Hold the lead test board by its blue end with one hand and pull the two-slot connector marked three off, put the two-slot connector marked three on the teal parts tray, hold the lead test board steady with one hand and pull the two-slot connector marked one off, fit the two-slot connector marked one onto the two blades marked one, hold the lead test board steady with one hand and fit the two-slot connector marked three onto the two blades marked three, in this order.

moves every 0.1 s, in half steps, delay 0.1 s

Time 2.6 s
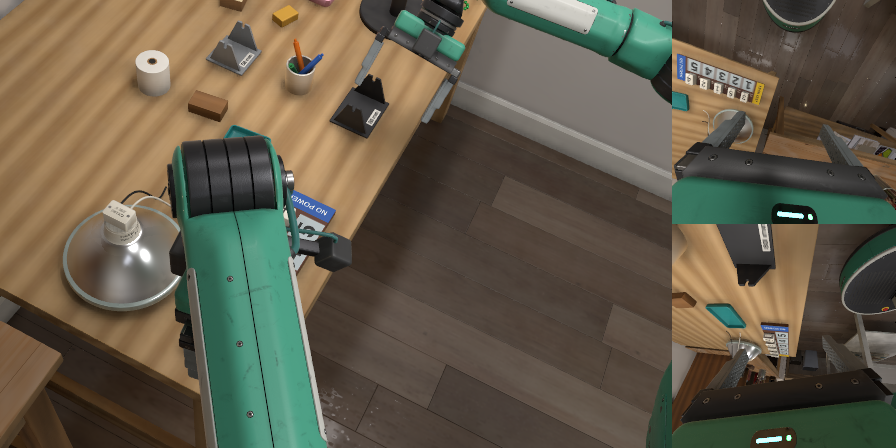C554 R551716456462574445591520464110e659682458 L499668339500600500471500404110e524627249

R431510435485508488500e428526497
R435506435489504491500e430520496
R443500439490504492500e436516494
R451498448493504493500e443510494
R460496454496502493500e451504494
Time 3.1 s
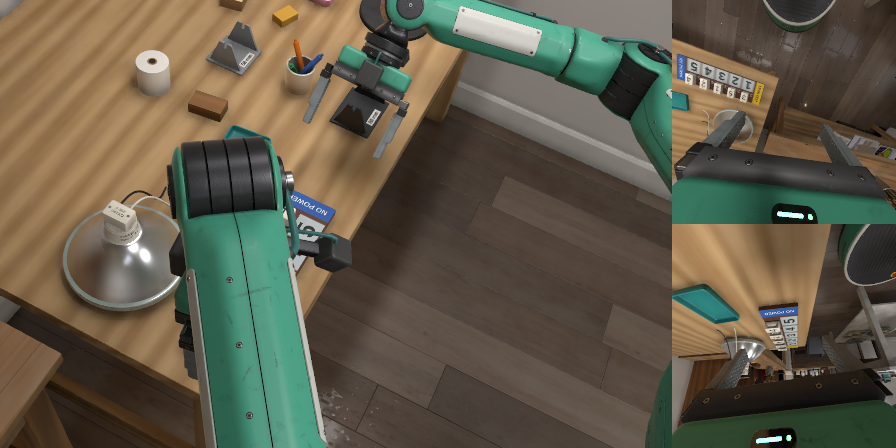C554 R533718439467571438590505457110e642686457 L499668339500600500471500404110e524627249

R469494463497502495500e458504494
R477494469497502495500e468504495
R487496480e476502497
hold
R501496497500500500500
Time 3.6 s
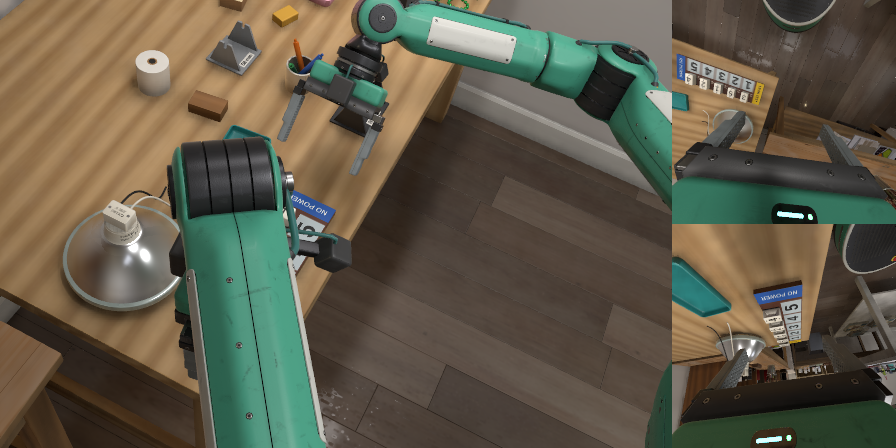C554 R526718432469571436590500456110e636686456 L499668339500600500471500404110e524627249

hold
hold
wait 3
R502496496
R504494495
R502496496
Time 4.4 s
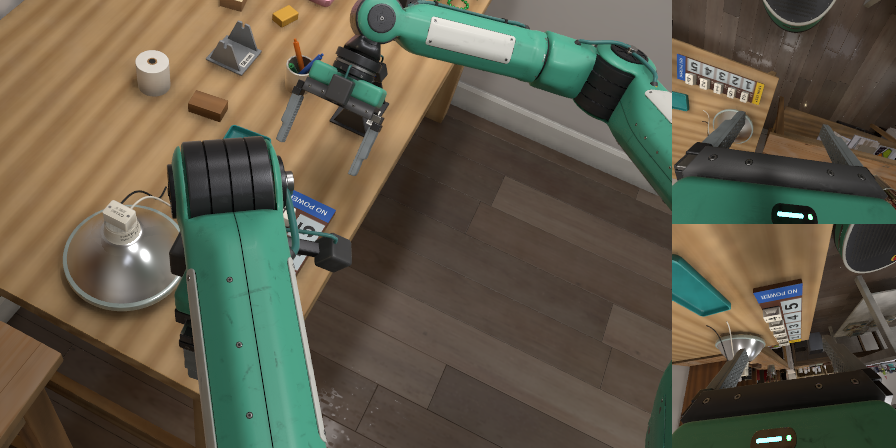C554 R526717432469571436590500456110e636686456 L499668339500600500471500404110e524627249

hold
hold
R502502496 L501514509503502505460
R502506496 L502532525505504511460
R502512499 L501552542507506517460
R500514500 L500566555510506522463
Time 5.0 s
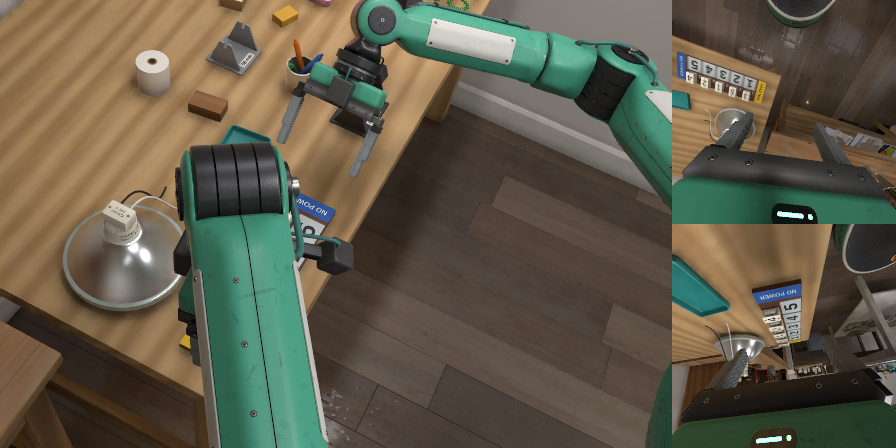C554 R526718431469571436590500456110e636687456 L499672341496600501470500405078e523628250

R502518499 L501576564511508524500
R502522496 L501582567510508527500
R501526497 L501584567513508530500
R501526497 L502586565513510530500
R501526497 L504588560514510532500
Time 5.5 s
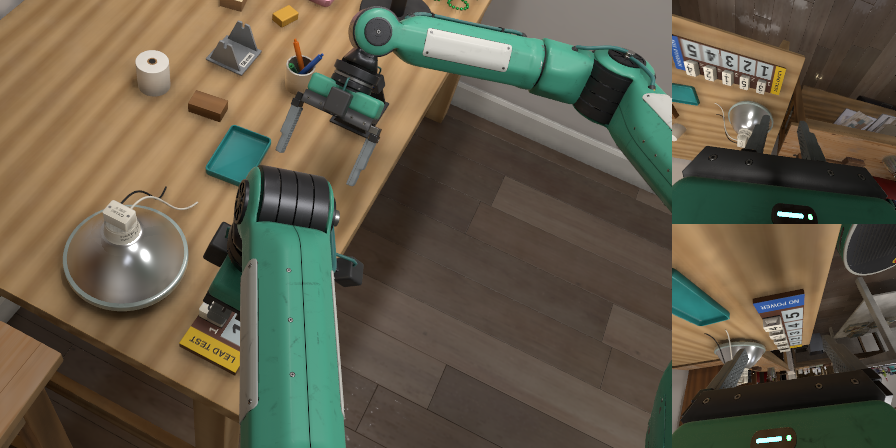C554 R526725432469571436590500456110e636689455 L498695361471595512462501407041e522637262

R502528496 L501586552514510532500
R502526496 L503582544510508522500e503536541
R501520497 L500576533507504510500
R502516499 L501576523
R502514499 L501572516501500502500
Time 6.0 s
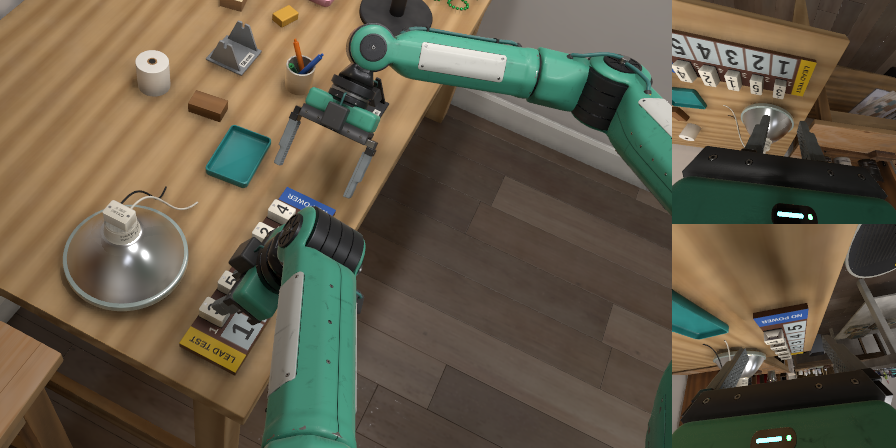C554 R526732431469571436590500456110e636691455 L498716373455587521456500410041e523645270

R501510497 L503556508
R501504497 L502536503
L501518497
R502498499 L502508496
R502500499
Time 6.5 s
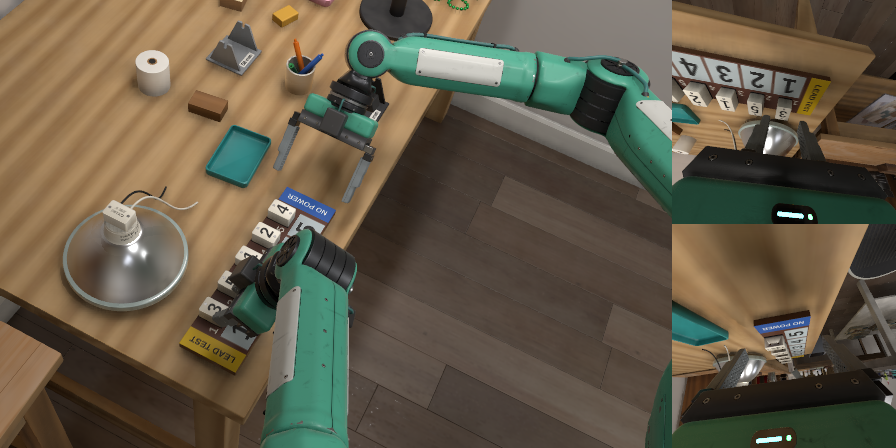C554 R526734431469571436590500456110e636692455 L498729375455587522456500410041e523653274

hold
L501498497
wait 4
L502496496
hold
L502496496
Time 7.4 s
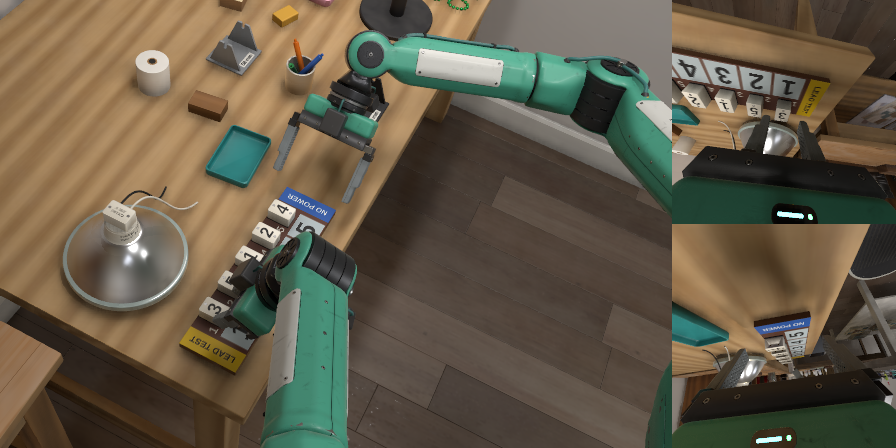C554 R526735432469571436590500456110e636692455 L498729375455587522456500410041e523653274

hold
hold
R500508493 L494508502
R498520487 L488520508
R499530484 L487528509
R499532484 L487526509500502500500
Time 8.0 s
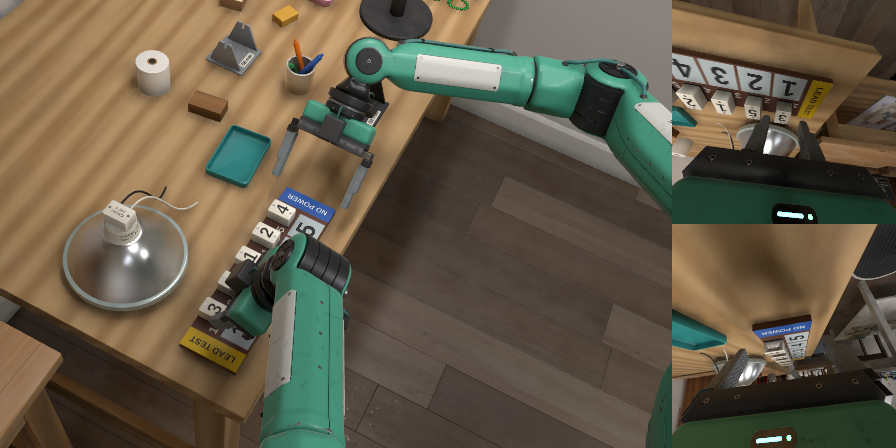C554 R526739430469571436590500456110e636694454 L496733376455587522457500410041e523656276

R498528487 L487524506
R498524489 L489522505
R499520491 L489520502
R499516491 L492518503
R499508496 L496508501
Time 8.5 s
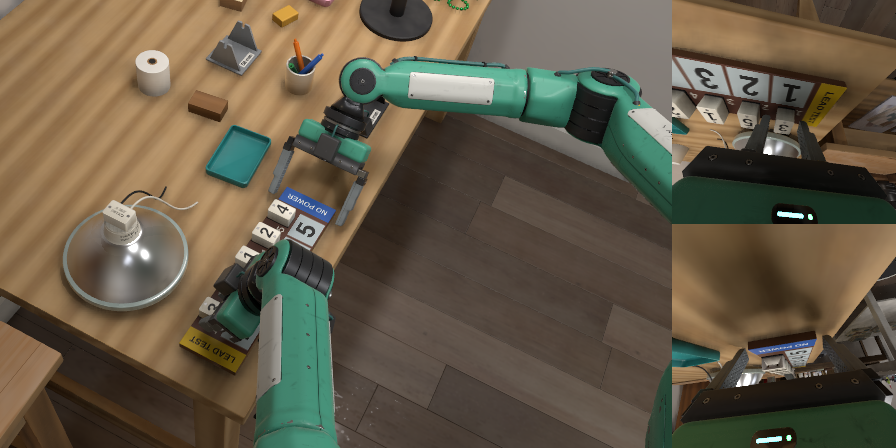C554 R525746427469571436590500456110e635697453 L493740378455587522456500410041e524661278

hold
L501498497
hold
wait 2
R501498497500500500460 L503496498500500500460
R502498496500500500460
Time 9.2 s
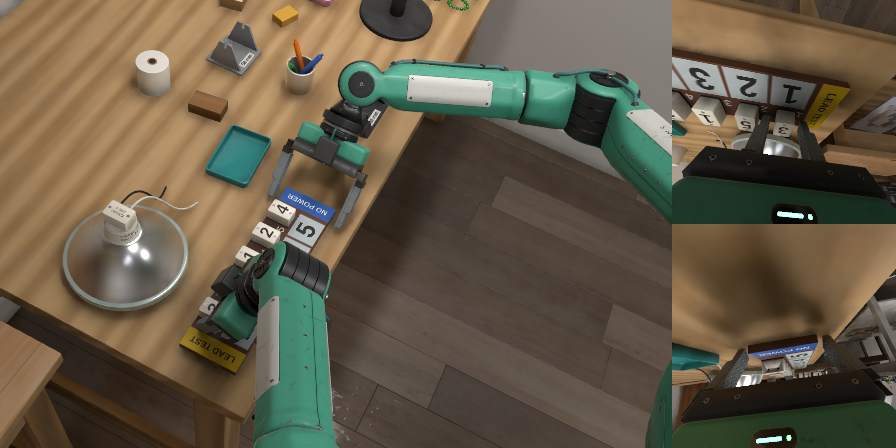C554 R525746427469571436590500456102e635697453 L493740378455587522456500410031e524661278

R502498496500500500460
R502496499500500500490 L501498497
R502496499500498500490
R502496499500498500490
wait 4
R503498498 L501496497508500516500
R503500498 L501494497514500524500
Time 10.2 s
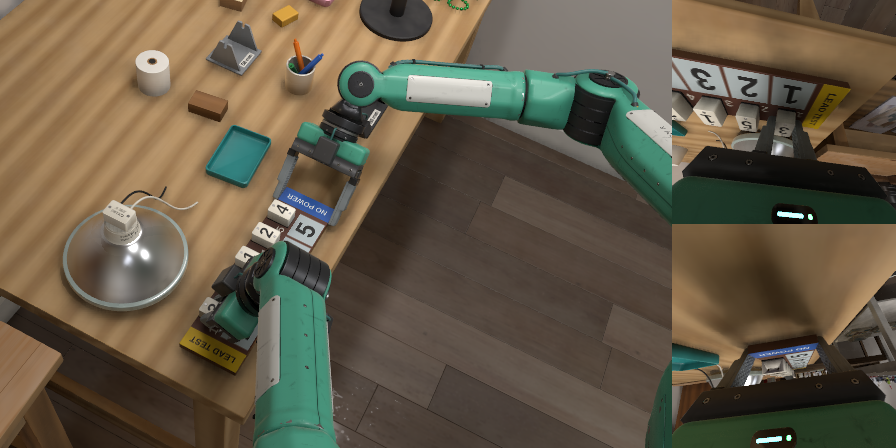C554 R525746427469571436590500456090e635697453 L493740378452584523456500410025e524661278

L501494497504500507500
L501494497491500482500
L501496497484500468500
L501496497485500469500
L501494497497500492500
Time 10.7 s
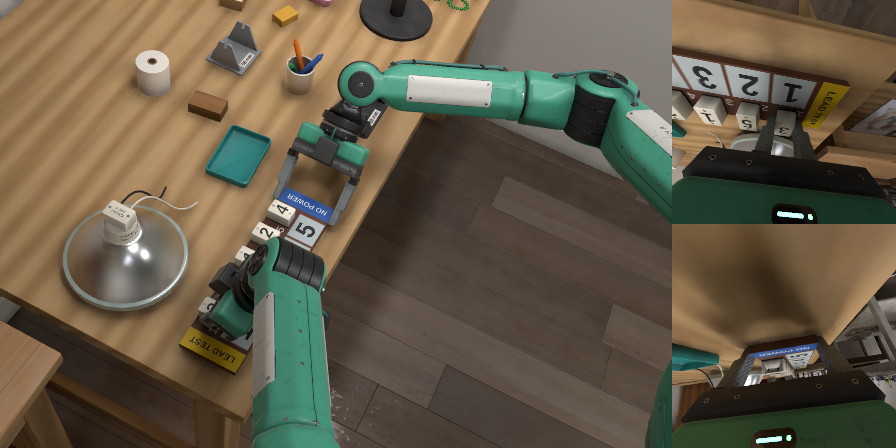C554 R525746427469570436590499456090e635697453 L493740379463591518456500410024e524662280

L501492497509500518500
L501492497518500534500
L501492497516500532500
R503500498 L501494497504500507500
L501494497490500481500
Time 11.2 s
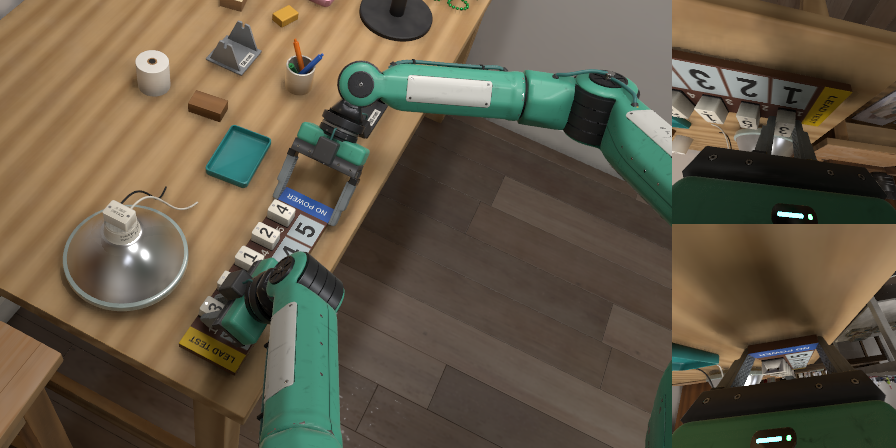C554 R525746427469571436590500457090e635697453 L493739378447581526456500410025e524659278

L501494497484500468500
L502494496485500469500
L503496498497500495500
L502494496509500521500
L501492497516500532500
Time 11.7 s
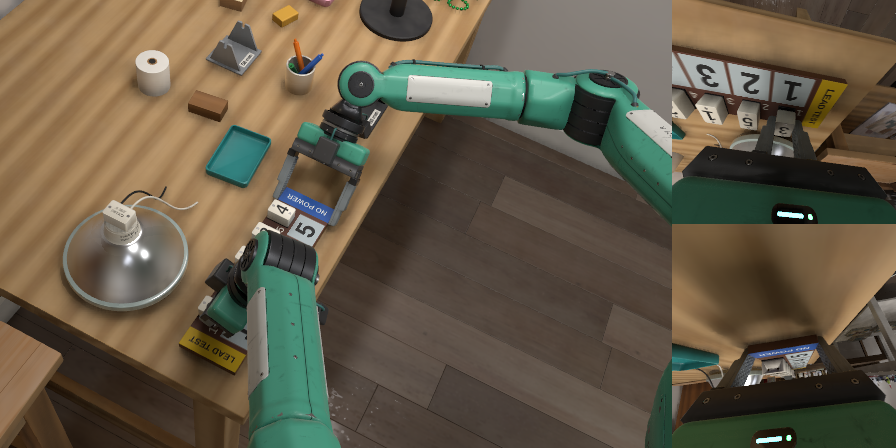C554 R525746427469570436590500456090e635697453 L493739378460590519456500410025e524660280

L501492497515500531500
L501494497504500507500
L501494497490500481500
L501496497484500468500
L501496497485500469500
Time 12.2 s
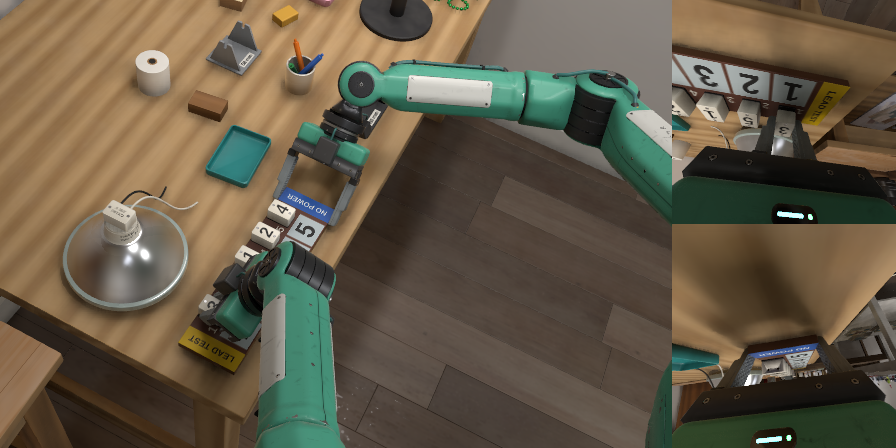C554 R525746427469570436590500456090e635697453 L492738379458588521456500410025e524658279

L502496496497500492500
L503494498510500519500
L503494498516500535500
L502492499515500531500
L501494497503500505500
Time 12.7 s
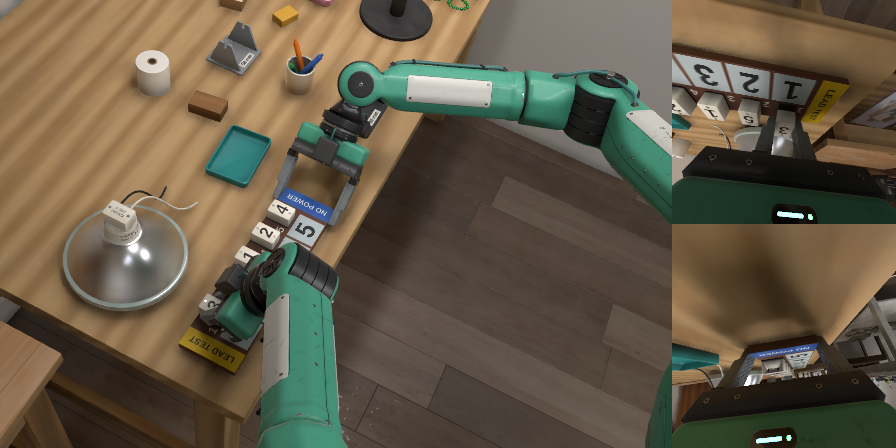C554 R525746427469570436590500456090e635697453 L493738378449582525456500410025e524657279

L501494497490500481500
L501496497491498482500
L503498498497500492500
hold
hold
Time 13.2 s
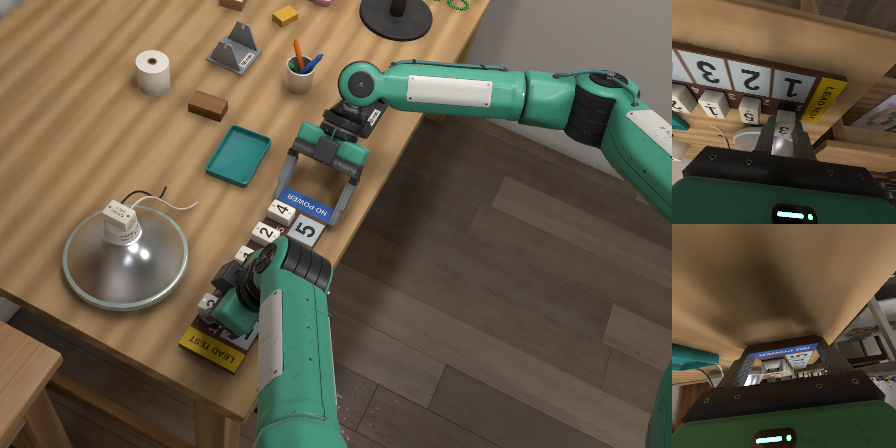C554 R525746427469570436590500456090e635697453 L492737378455586522456500410025e524656279

hold
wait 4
L508480502
L518466505
L543468515
L566482521
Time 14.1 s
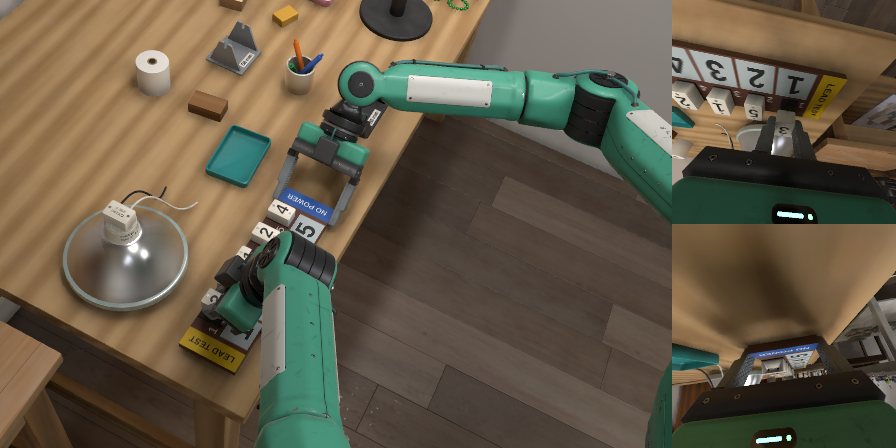C554 R525746427469570436590500456090e635697453 L494734379455587523456500410025e525654279

L570500523
L556516520
L533530510
L516536502
L503534498
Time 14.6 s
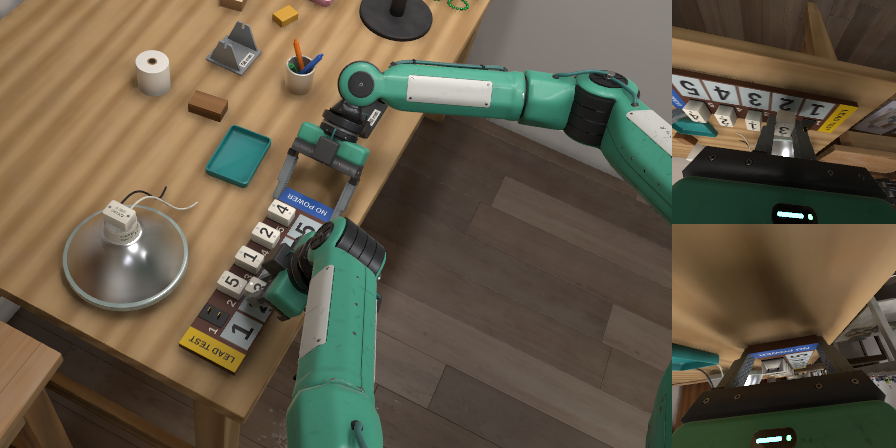C554 R525746427469570436590500456090e635697453 L509735385455586522456500410025e528654285

L502522499
L502510499500500500500
L503502498
hold
hold
R503500498502500499514 L502500499500500500517
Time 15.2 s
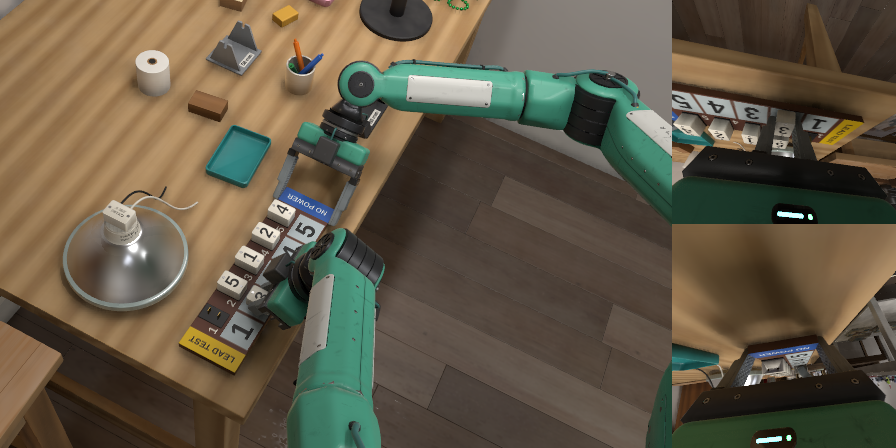C554 R525746427469570436590500456090e635697453 L509741385455586522456500410025e528657287

hold
hold
R501494497 L502494496
R502476499 L506476494
R503454501 L507456493502498499500
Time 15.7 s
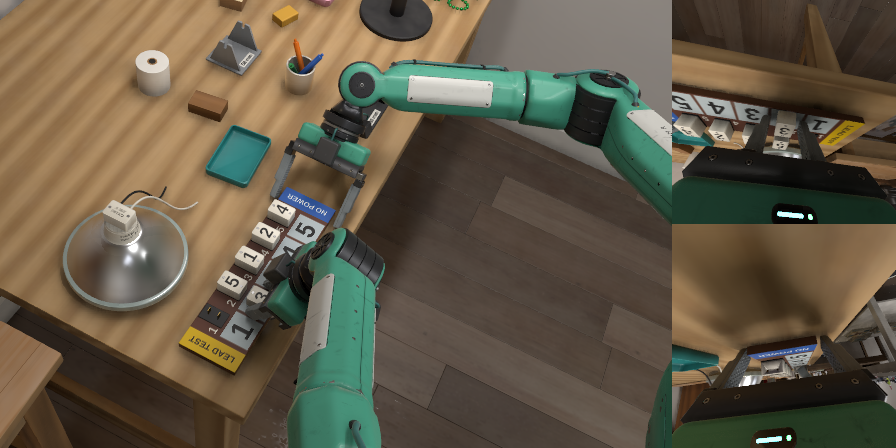C554 R525746427470571436590500456104e635697453 L509740385455587522456500410042e528656286

R503434498501498502500e498474508 L506448487503492491500
R502428489507494503500 L498452479506484480500e490480473
R494446473522478507500 L490470478511472466500
R490472459538462513500 L485488477515462454500
R486492447546456515500 L482502476516460448500
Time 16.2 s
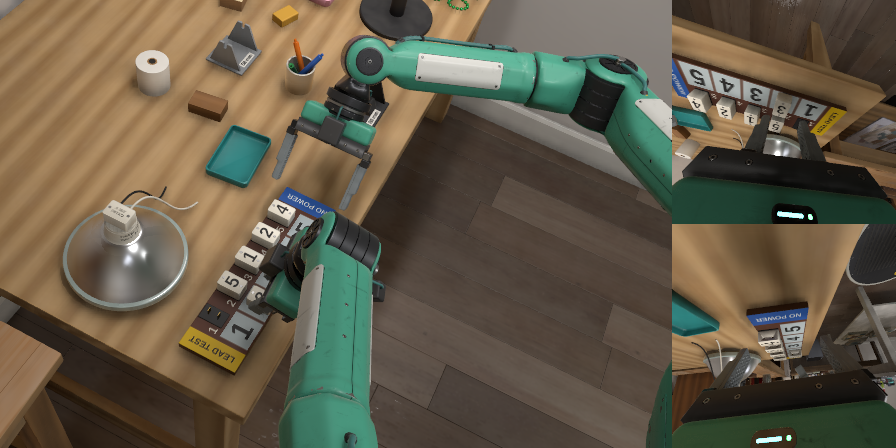C554 R525732424473576441594508467104e632690454 L509730381468592522472513405042e524654278

R488498441549454516500 L478504474518458447500
R486498439549454516500 L480506473517458450500
R486498439547454517500 L481504474517460450500
R486498439547454517500 L481504474519458449500
R488500441549454516500 L480506473517458450500
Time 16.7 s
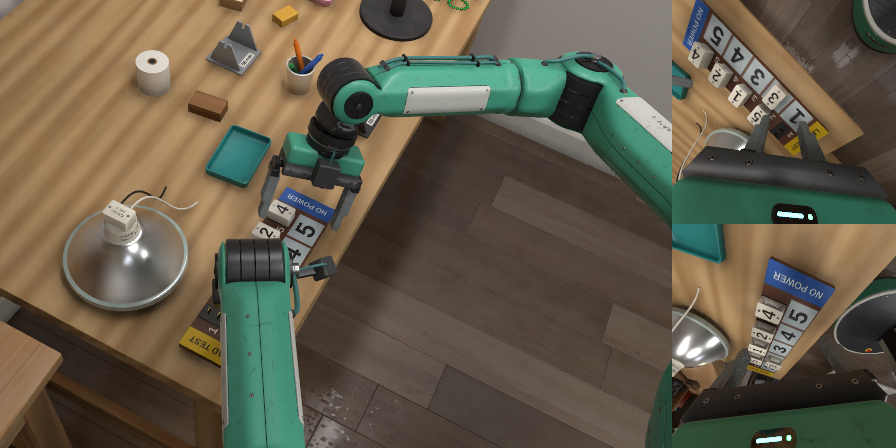C554 R521732409479593469595527517104e621689452 L503732375504595532520531407042e519668265

R486500439549454516500 L480506473517458450500
R485500438548454514500 L481504474519458449500
R485498438546456515500e445490479 L481504474519460449500
R486500439547456517500 L478504474517460450500
R488498441547454517500 L481504474516458448500
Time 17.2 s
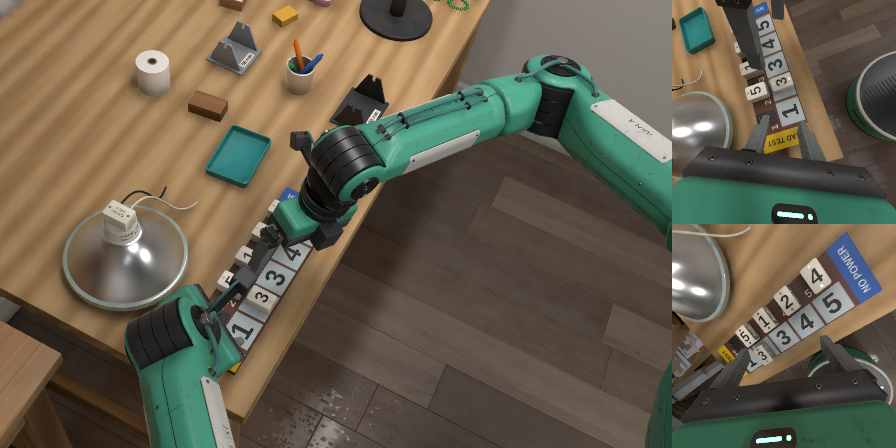C554 R517732394471596502573521566104e607687446 L497733368530579554567523429042e518682252

R489500443546456515500 L482504476517460450500
R490500452539464512500 L485504481516466458500
R491498465528472510500 L490502485511474469500
R496498479516484506500 L496498491506486484500
L499498496
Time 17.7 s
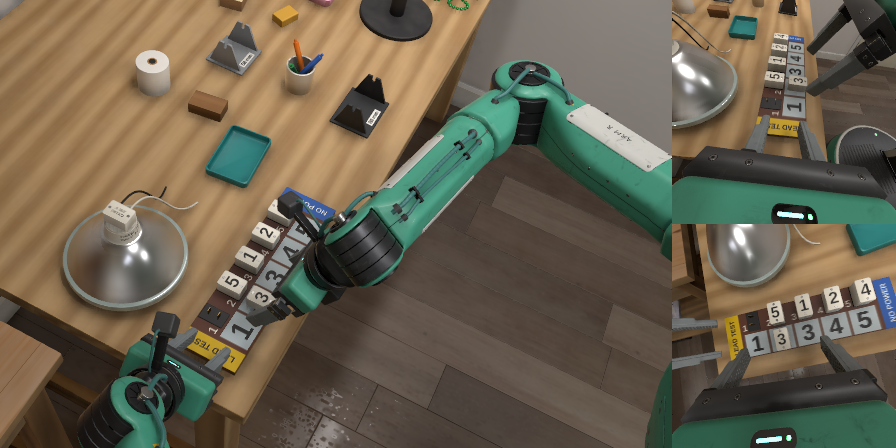C554 R514732381455587521544501590104e598687441 L493735363536558573590500456042e520693242

R502498496 L501498497502500499500
hold
hold
hold
R502498499500500500460
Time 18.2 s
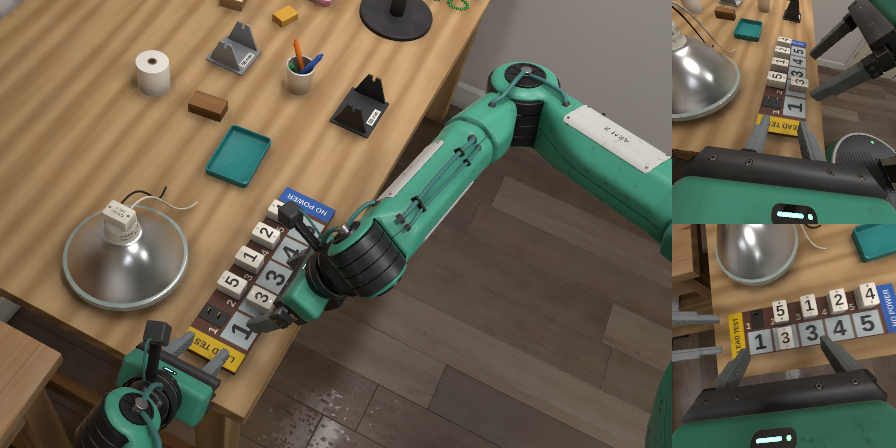C554 R514732381455587522544500590104e598687441 L492735363536557574590500456042e520694242

R502498499500500500460
R502498499500500500460
R502498499500500500468
hold
hold
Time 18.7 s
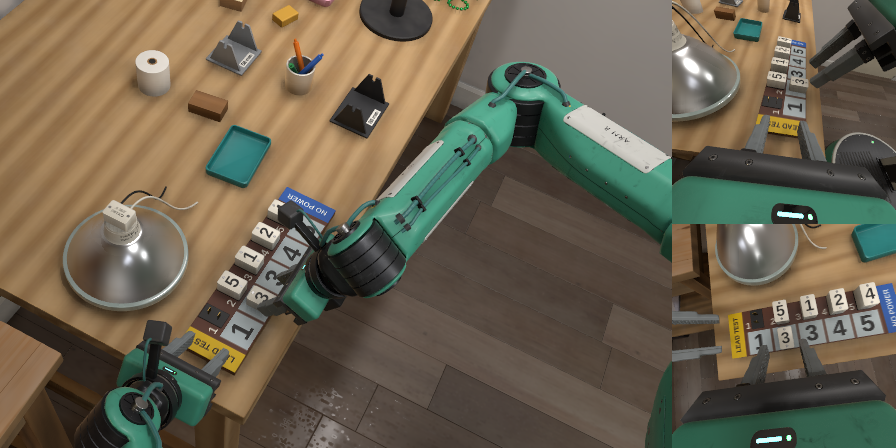C554 R514732381455587522544500590038e598687441 L492735363536557574590500456042e520694242

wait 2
R498506501
R492520506500498500500
R488530508
R488532508
R488528508e498506497
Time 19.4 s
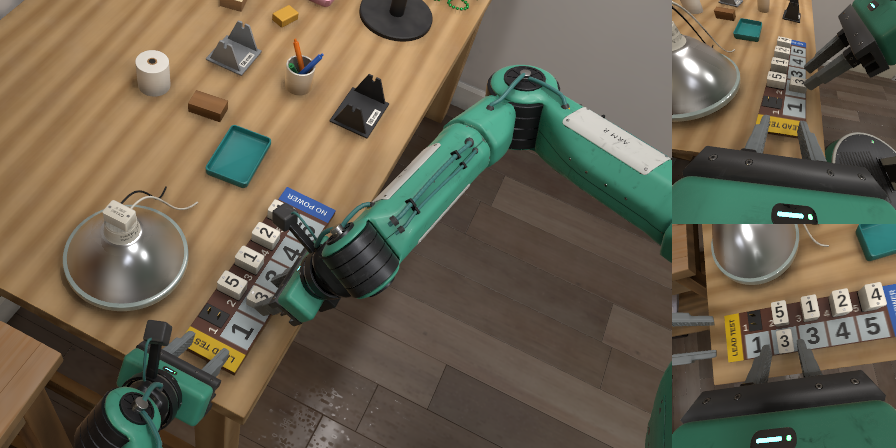C554 R512737382455587521543500590038e598690440 L492735363536557574590500456042e520694242

R489524505
R492516503
hold
R500500500
hold
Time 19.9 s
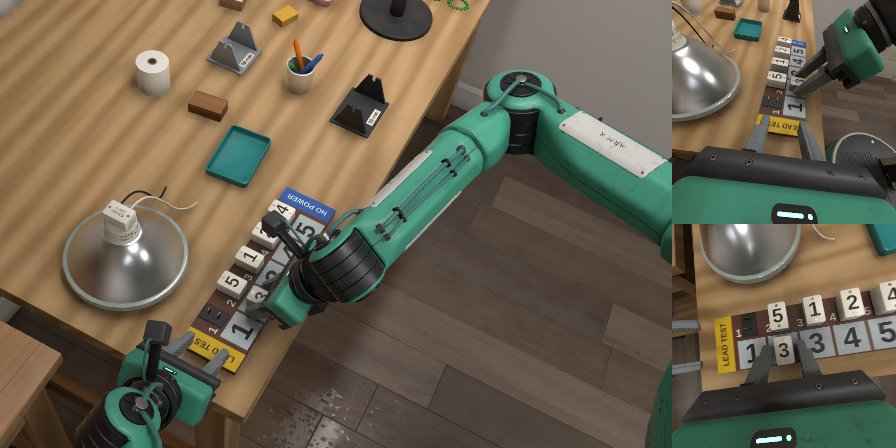C554 R509742384455587521543500590038e598690440 L492735363536557574590500456042e520694242

hold
R502498499500500500462
hold
hold
hold
hold
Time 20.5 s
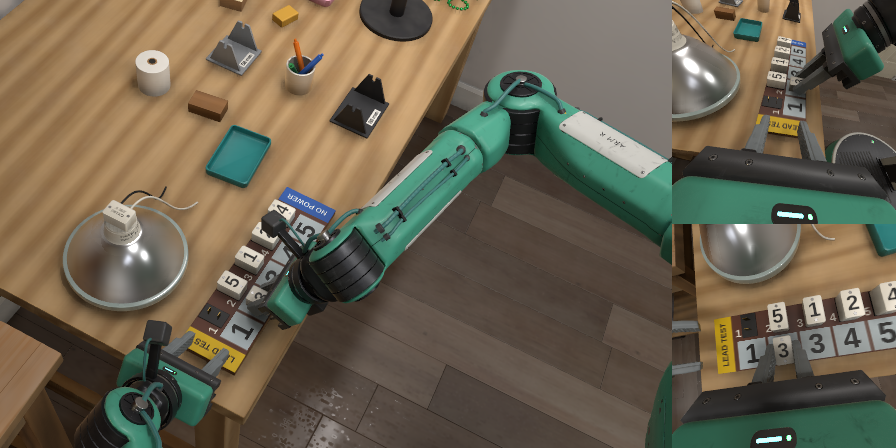C554 R509742384455587521543500590025e598690440 L492735363536557574590500456042e520694242

hold
R502478499 L502498499500500500540
R501458502 L502498499500500500540
R498448518 L502498499500500500540
R493452540 L503498498500500500540
R488470573 L502498499500500500528
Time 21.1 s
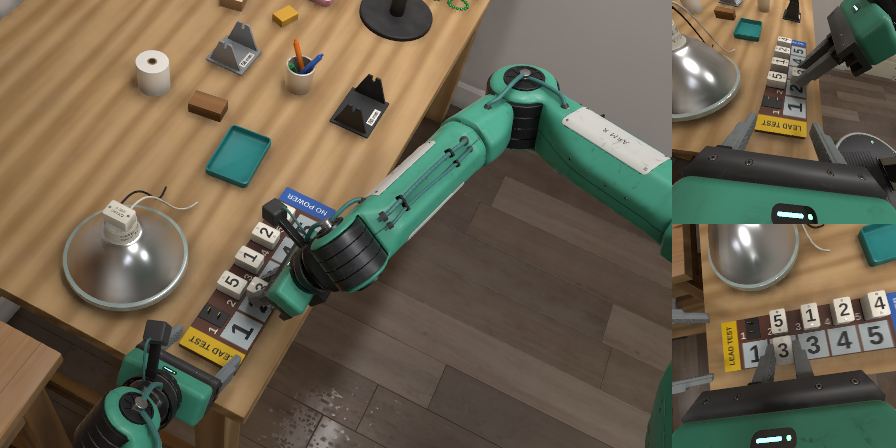C554 R509736385455587521543500590025e599687441 L492735363536557574590500456082e520694243

R483488598e540482528 L502498499
R481496606e542484527
R481498606e536486522
R481496606
R481496606
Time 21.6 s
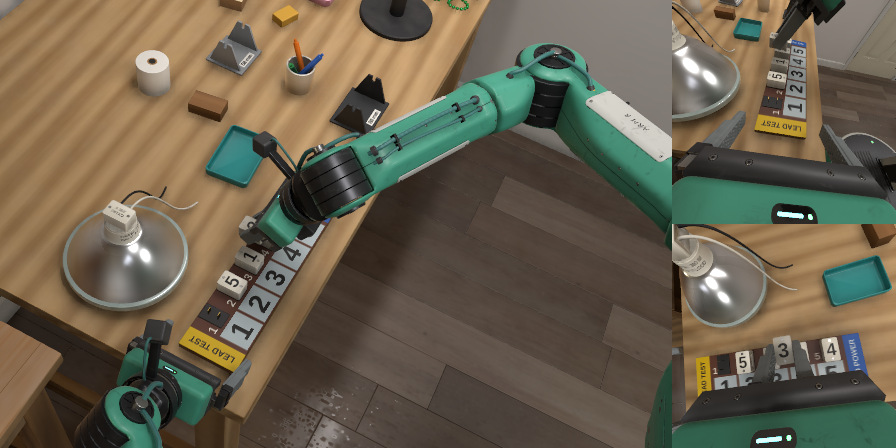C554 R503732413455587521543500590025e610682449 L492735363536557574590500456110e520694242

R481498606
R481498609
R481496606
R482500600e498492501
R486514581
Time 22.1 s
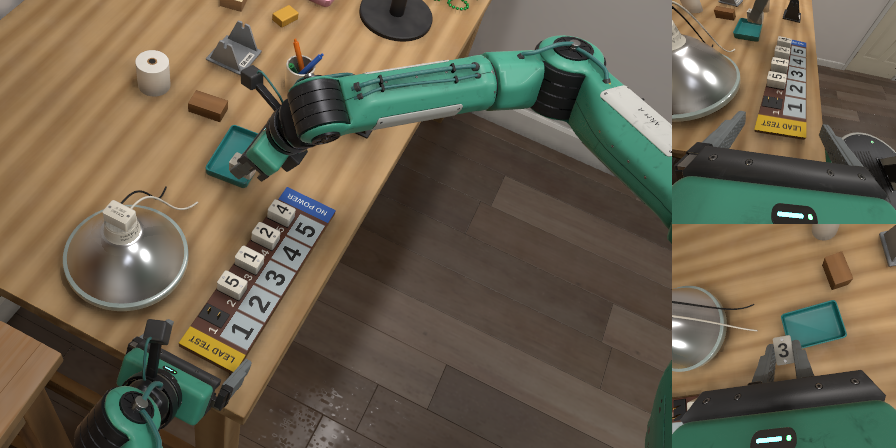C554 R497732442455587521543500590025e614681451 L492735363536557574590500456110e520694242

R490526557
R495534529
R498532508
R501518497
R501504494
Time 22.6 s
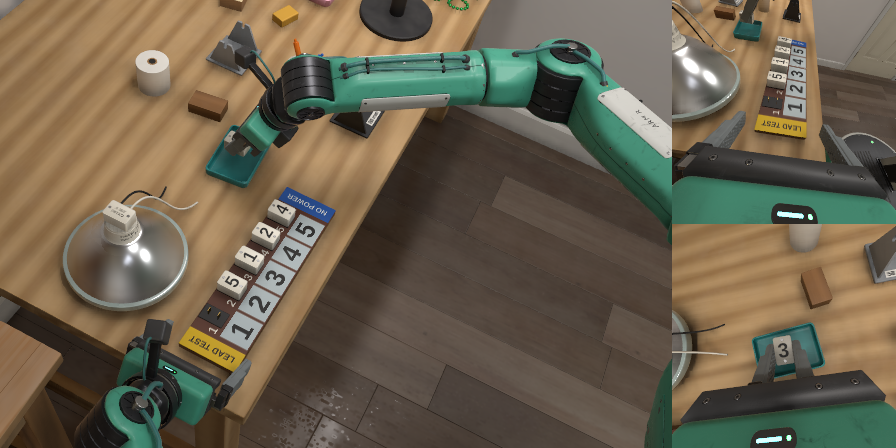C554 R495740453455587521543500590025e613683450 L492735363536557574590500456110e520694242

R502500496
hold
hold
hold
R503506498
R504516499
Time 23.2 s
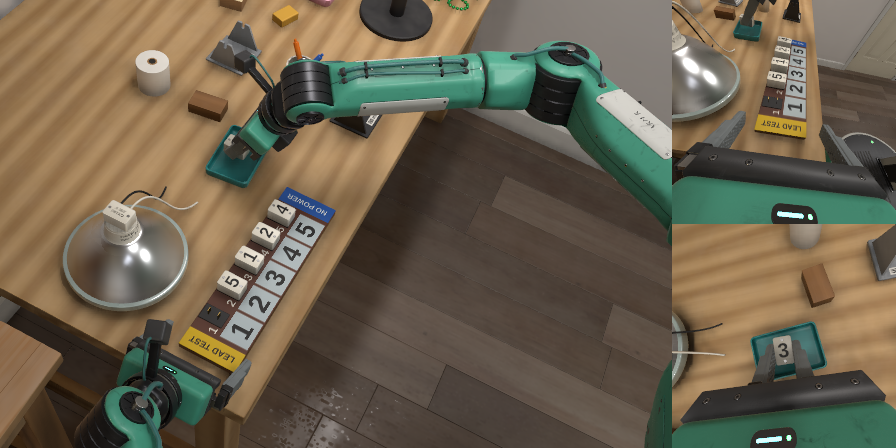C554 R495741453455587521543500590025e613684450 L492735363536557574590500456110e520694242

R504522499
R502518499
R501508497
R501500497
hold
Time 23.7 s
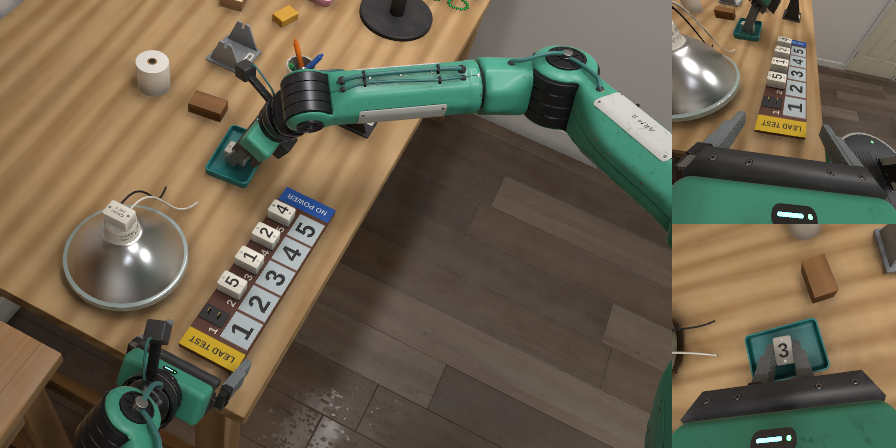C554 R496746453455587521543500590025e613685450 L493735363536557574590500456110e520694242

hold
R502498499500500500516
hold
hold
R501494497
R501478497
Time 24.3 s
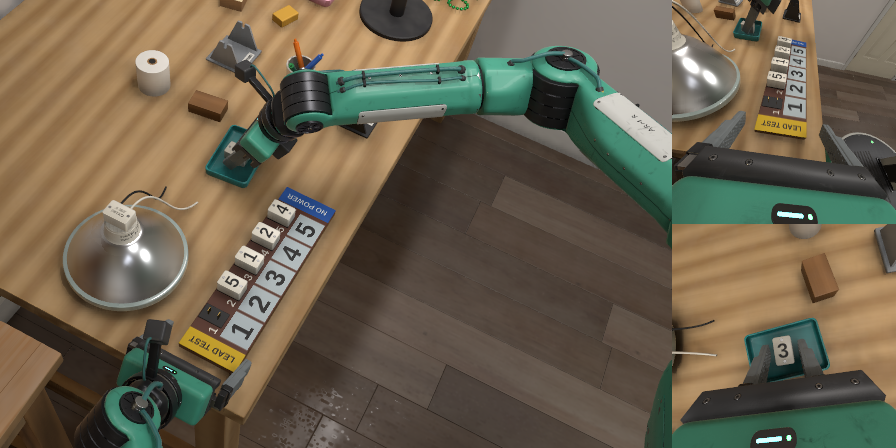C554 R496746453455587521543500590041e613685450 L492735363536557574590500456110e520694242

R502458496
R502442496
R504438488
R507450464e497480502
R513468436e498486501
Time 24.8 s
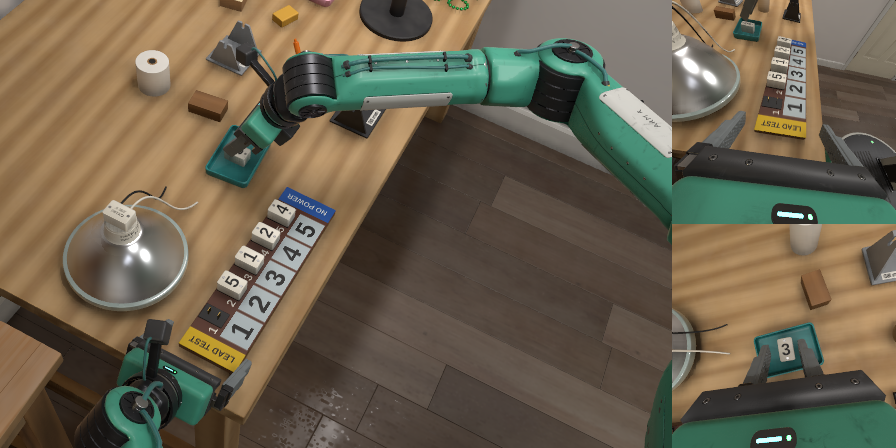C554 R496734452455587521543500590041e614681451 L492735363536557574590500456110e520694242

R520488415e497496499
R523500404
R522502399
R521502397
R522504395
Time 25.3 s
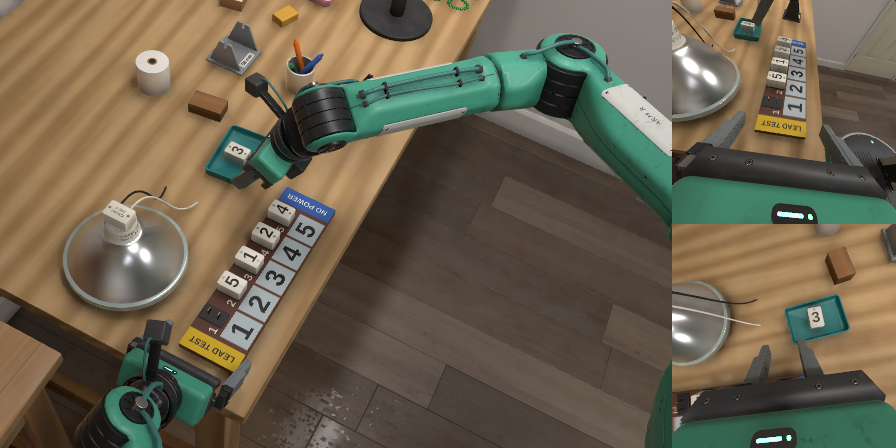C554 R501732428455587521543500590041e613682450 L492735363536557574590500456110e520694242

R523504396
R522502402e470510484
R519502409e467506483
R516502430
R511502452
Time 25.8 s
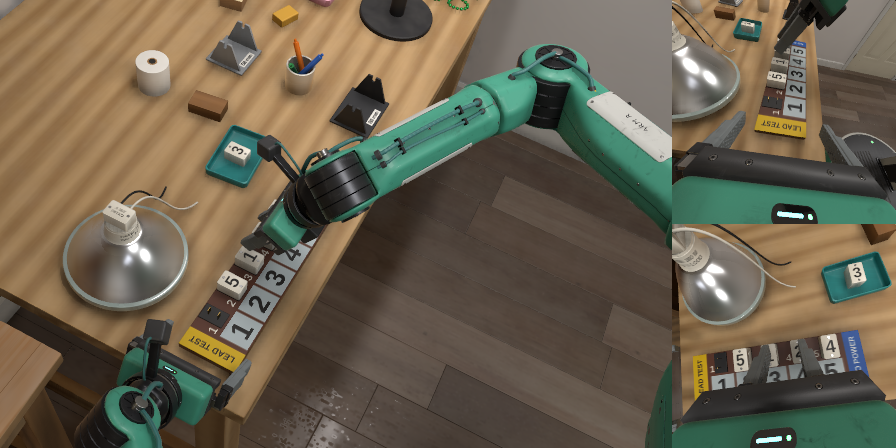C554 R506733405455587521543500590041e607684447 L492735363536557574590500456110e520694243

R505498475
R504498488
hold
R501498497
hold
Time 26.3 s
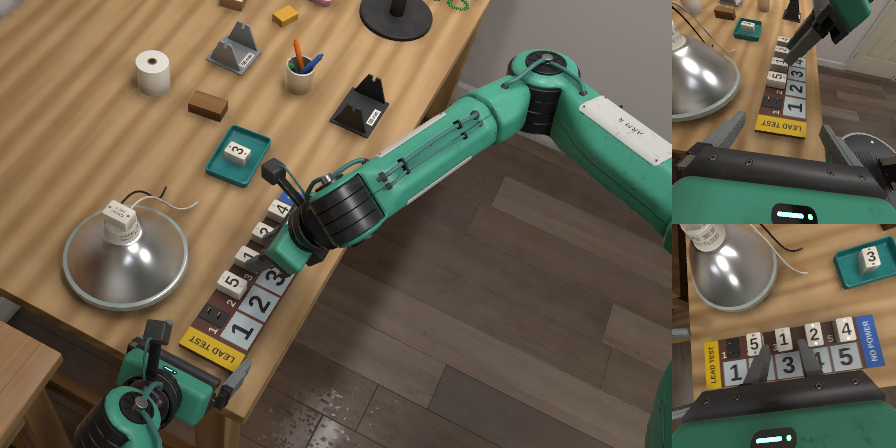C554 R508734398455587521543500590041e605685446 L492735363536557574590500456110e520694242

hold
hold
R498508501 L506512506
R491518504 L509526513
R489524505 L510532515
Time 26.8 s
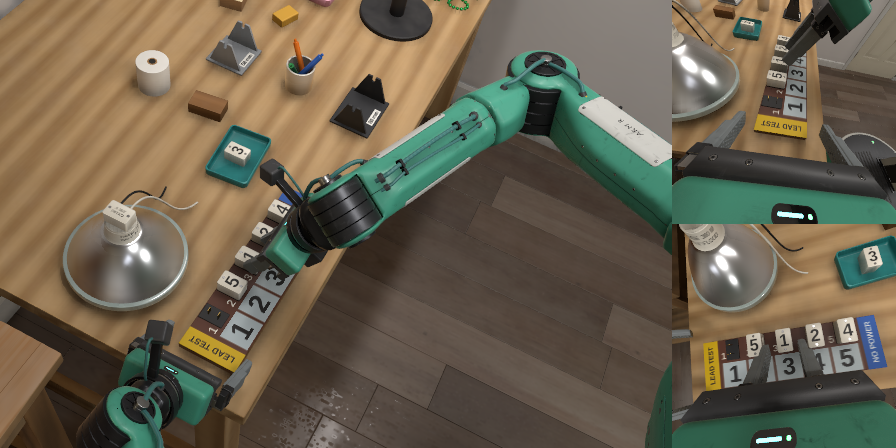C554 R507736398455587521543500590041e604686445 L493738364536557574590500456110e521695244

R489524505 L506528513
R491522504 L506526508
R491518504 L506522506
L505512504
R499502498
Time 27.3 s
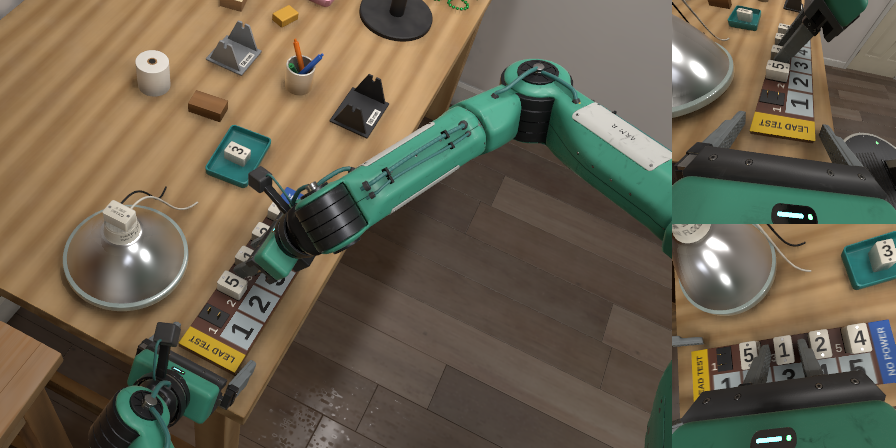C554 R504742400455587521543500590041e604688444 L494744367536557574590500456110e522699247

hold
hold
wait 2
R502496499500500500460 L502498496500500500460
L502498496500500500460
L502498499500500500460
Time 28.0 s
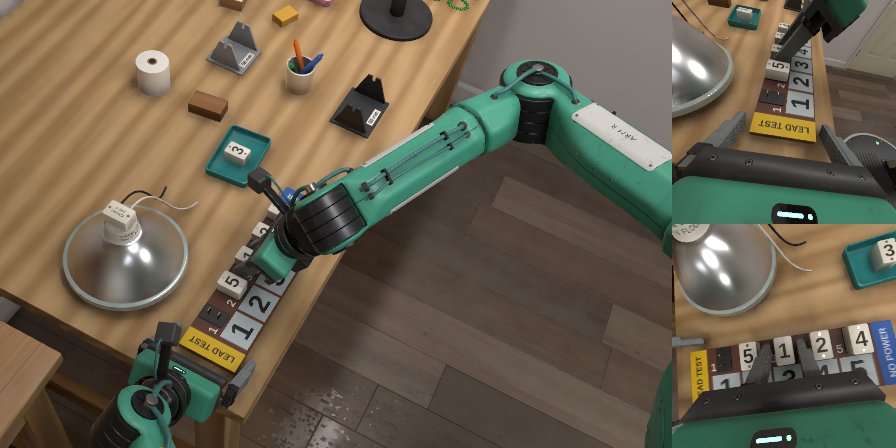C554 R504742400455587521543500590026e604688444 L494744367536557574590500456100e522699247

L502496499501500502490
L502496499501500502490
L502496499500500500490
hold
hold
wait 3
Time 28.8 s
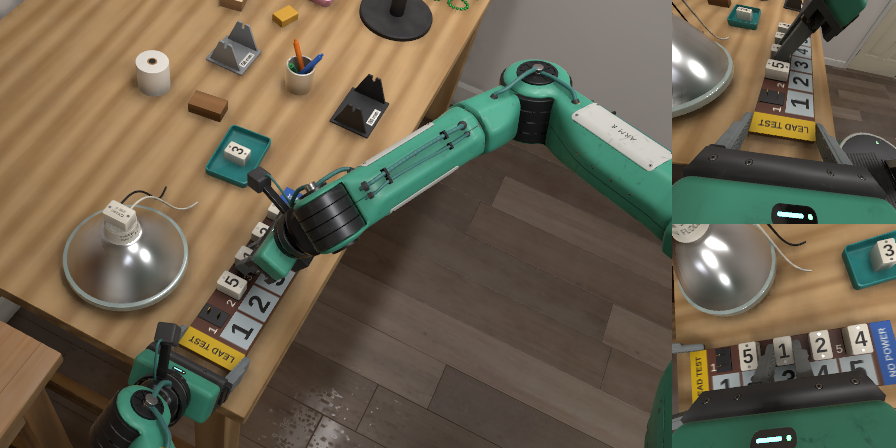C554 R504742400455587521543500590025e604688444 L494744367536557573590500456090e522699247

R501496497508500516500 L502498499
R501494497512500526500 L502500499
R502494496503500508500
R502494496491500482500e481484493 L503500498
R502494496485500467500
